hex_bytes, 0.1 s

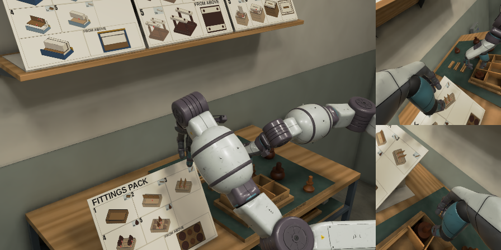R 208 887 1410, -7 100 2, -87 -7 49, 33, tips 21 31 153, 30 84 155, 5 85 154. L 19 704 1236, 0 100 0, 19 0 -98, 32, tips 22 -32 154, 30 -84 155, 6 -84 154. Base. Camera 1026, 1 43 90, 100 -3 0

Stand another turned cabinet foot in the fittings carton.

71689E7E680C7FE800B77800800800800800800800800800800800800800800800BBB800800800800800800800800800800800800
